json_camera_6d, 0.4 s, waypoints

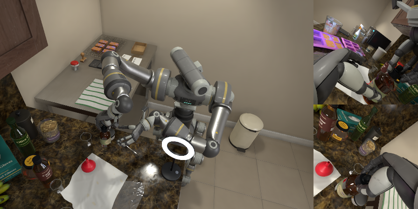R -247 112 951, -10 72 68, -96 -25 12, 21, tips 12 22 104, 18 55 106, 3 56 106, -10 50 103, -23 51 92. L -178 142 979, -99 11 5, -4 -67 74, 76, tips 13 3 105, 18 -85 106, 3 -87 106, -11 -86 102, -24 -86 87. Camera 969, 10 -72 -68
{"right": {"position": [-0.247, 0.112, 0.951], "rotation": [-0.255, 0.645, -0.720, -0.962, -0.245, 0.121], "gripper": 0.021, "thumb": [0.012, 0.022, 0.104], "index": [0.018, 0.055, 0.106], "middle": [0.003, 0.056, 0.106], "ring": [-0.010, 0.050, 0.103], "little": [-0.023, 0.051, 0.092]}, "left": {"position": [-0.178, 0.142, 0.979], "rotation": [-0.117, -0.730, -0.673, -0.037, -0.674, 0.738], "gripper": 0.076, "thumb": [0.013, 0.003, 0.105], "index": [0.018, -0.085, 0.106], "middle": [0.003, -0.087, 0.106], "ring": [-0.011, -0.086, 0.102], "little": [-0.024, -0.086, 0.087]}}

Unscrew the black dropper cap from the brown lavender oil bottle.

{"right": {"position": [-0.246, 0.112, 0.951], "rotation": [-0.255, 0.645, -0.720, -0.962, -0.245, 0.121], "gripper": 0.006, "thumb": [0.013, 0.037, 0.100], "index": [0.017, 0.045, 0.102], "middle": [0.003, 0.051, 0.104], "ring": [-0.010, 0.050, 0.103], "little": [-0.023, 0.052, 0.092]}, "left": {"position": [-0.183, 0.147, 0.985], "rotation": [-0.117, -0.747, -0.655, -0.034, -0.656, 0.754], "gripper": 0.054, "thumb": [0.013, -0.007, 0.105], "index": [0.017, -0.080, 0.107], "middle": [0.003, -0.083, 0.105], "ring": [-0.010, -0.084, 0.102], "little": [-0.024, -0.084, 0.088]}}
